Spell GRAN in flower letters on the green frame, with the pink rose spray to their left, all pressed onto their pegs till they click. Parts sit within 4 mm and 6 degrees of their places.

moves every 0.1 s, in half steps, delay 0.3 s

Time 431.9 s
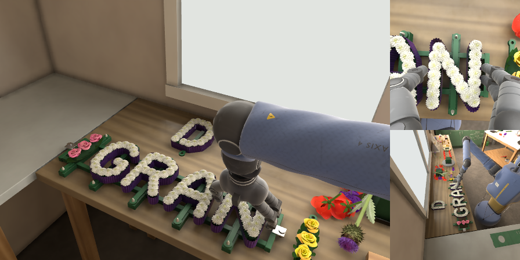C535 R536658389516593533589501454124t500425676i515571678m485573678e601553294

R494414492i500514500e492470466
R488404484t500492500e491470464
R484406472e492470462
R477414462e490470460
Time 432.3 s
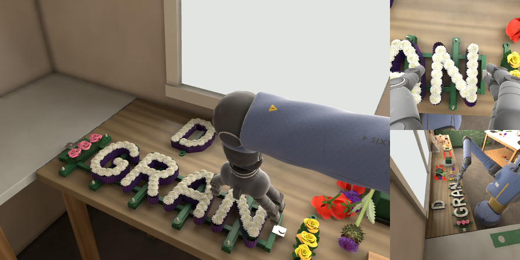C535 R536648389515593533589502454151t500412677i515586678m485588678e600548289

R475426456e493474463
R476438458t500501500e494480468
R481454467
R486470478
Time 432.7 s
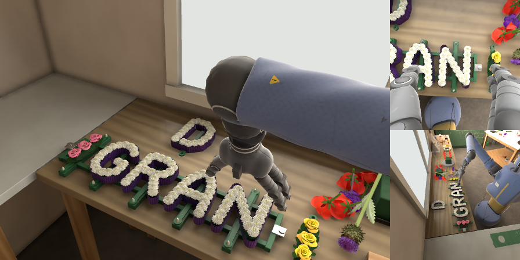C535 R533631384515593533589502454152t500407677i515591678m485591678e598542282

R492484489
hold
hold
hold
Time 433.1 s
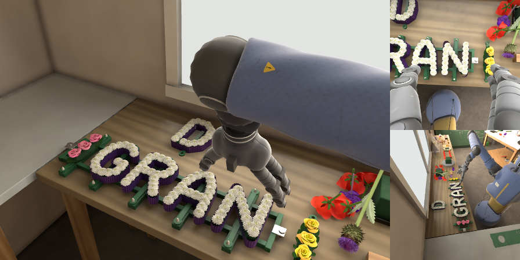C535 R529621377516593533589502454152t500408677i515591678m485591678e596538277

hold
R498498497
hold
hold
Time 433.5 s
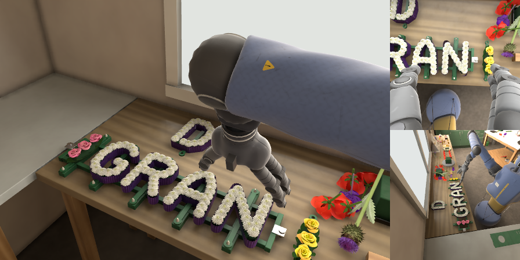C535 R529620376516593533589501454152t500408677i515591678m485591678e595538277

hold
hold
hold
hold
